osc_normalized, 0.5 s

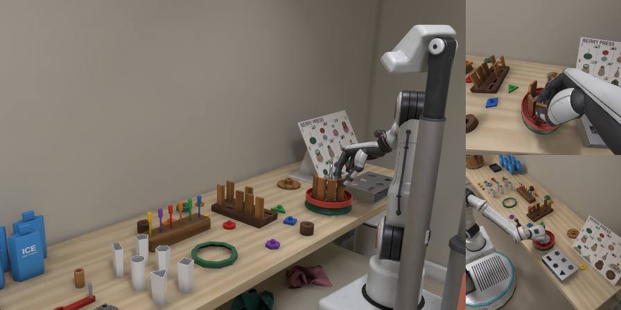R 481 -294 130, 13 46 -88, 99 -15 7, 7, tips 21 52 177, 34 80 178, 9 80 178, -14 60 80, -31 59 73. Base. Camera -536 1112 734, 73 -62 -29, -64 -77 2

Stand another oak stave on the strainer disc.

[-0.021, 0.001, 0.055, 0.000, 0.000, 0.000, 0.58, -0.001, -0.071, 0.001, 0.001, 0.072, 0.000, 0.001, 0.070, 0.001, 0.005, -0.023, 0.045, -0.008, -0.001, 0.025, 0.000, 0.000, 0.000]
